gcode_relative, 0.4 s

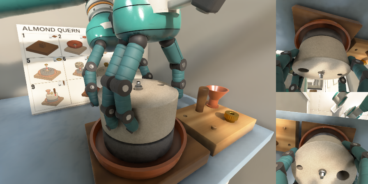R 360 10 922, 2 -10 -100, -72 69 -8, 104, tips 0 -62 147, 12 51 148, -12 68 147. L 414 67 921, -33 -35 -87, 72 -69 0, 110, tips 0 65 146, 12 -57 147, -12 -68 147. Base. Head 8 22. Camera 195 13 1004, 92 13 -37, 14 -99 0

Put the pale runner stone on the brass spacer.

T1 G91 G1 X-0.2 Y-0.5 Z-3.7 A0.0 B0.3 C-0.1 S89.2
T1 M100 (thumb) 0.0 -8.5 1.0
T1 M100 (index) 0.0 5.3 0.9
T1 M100 (middle) 0.0 6.0 -0.1
T2 G91 G1 X-0.1 Y-0.3 Z-3.5 A0.0 B0.0 C0.0 S94.7
T2 M100 (thumb) 0.0 9.0 2.2
T2 M100 (index) 0.0 -7.3 1.0
T2 M100 (middle) 0.0 -7.0 0.5
